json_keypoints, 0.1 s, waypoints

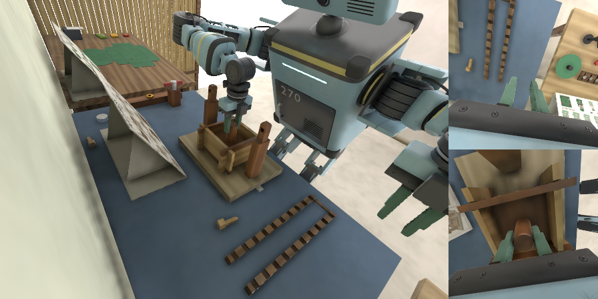R 347 -93 145, -1 1 -100, -100 -1 1, 35. L 417 403 297, -1 1 -100, -2 100 1, 26. Base. Camera 776 359 567, -51 -57 -65, -80 59 11
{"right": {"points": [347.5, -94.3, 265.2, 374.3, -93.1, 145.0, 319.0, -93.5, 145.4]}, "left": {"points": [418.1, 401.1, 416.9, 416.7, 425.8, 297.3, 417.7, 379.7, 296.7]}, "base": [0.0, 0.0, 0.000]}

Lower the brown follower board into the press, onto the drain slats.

{"right": {"points": [347.6, -94.0, 258.1, 356.7, -93.2, 138.0, 336.7, -93.2, 138.2]}, "left": {"points": [418.8, 401.2, 417.0, 416.1, 425.5, 297.3, 417.1, 379.4, 296.8]}, "base": [-0.1, 0.0, 0.000]}
